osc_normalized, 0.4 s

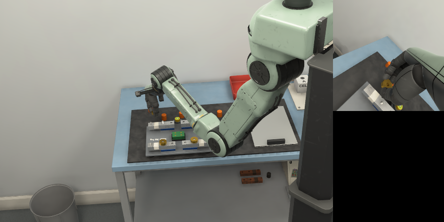R 712 -101 111, 1 0 -100, 87 -49 1, 19, tips 19 36 148, 31 73 150, 8 76 149, -14 52 68. Base. Camera -502 911 1222, 61 -54 -58, -70 -71 -8

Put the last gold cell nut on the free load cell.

[-0.195, -0.031, -0.084, -0.006, 0.010, 0.024, 0.93, 0.000, 0.000, 0.000, 0.000, 0.000, 0.000, 0.000, 0.000, 0.000, 0.000, 0.000, 0.000, 0.000, 0.000, 0.000]
